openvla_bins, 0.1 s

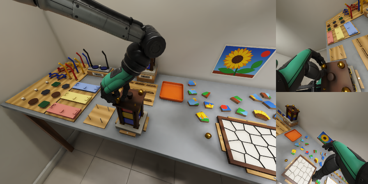R 411 -103 161, 3 73 68, 16 -68 72, 96, tips 15 -12 123, 21 106 124, 4 106 125, -13 107 122, -28 104 102. L -71 23 392, 2 73 68, 100 -7 4, 15, tips 15 -32 124, 23 -62 125, 6 -62 125, -10 -42 56, -22 -42 51. Base. Head 9 33. Camera 462, -3 -73 -68

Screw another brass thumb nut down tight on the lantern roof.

128 128 128 128 128 128 255 128 128 128 128 128 128 128 128 128 128 128 128 128 128 128 128 128 128 129 147 146 0 128 128 128 128 128 128 128 128 128 128 128 128 128 128 128 128 128 128 128 128
